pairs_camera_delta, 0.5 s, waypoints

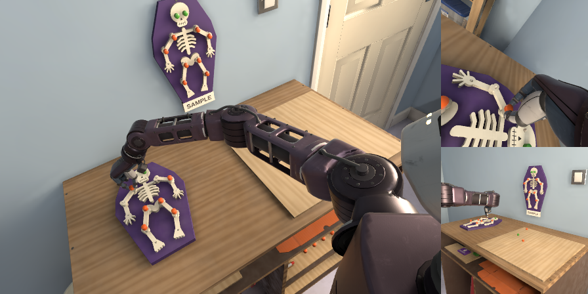R -278 120 786, 13 71 69, -98 19 0, 4, tips 13 26 105, 13 49 106, 6 36 60, -8 34 53, -18 33 48. Base. Camera 640, -13 -71 -69

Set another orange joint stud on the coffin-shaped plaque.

position x=+0 y=+2 z=+2 grip=-3 thumb thumb_x=+0 thumb_y=+1 thumb_z=+0 index index_x=+0 index_y=-1 index_z=+0 middle middle_x=+0 middle_y=+0 middle_z=-1 ring ring_x=+0 ring_y=+0 ring_z=+0 little little_x=+0 little_y=+0 little_z=+0 | base forward=+0 left=+0 turn_left=+0.0
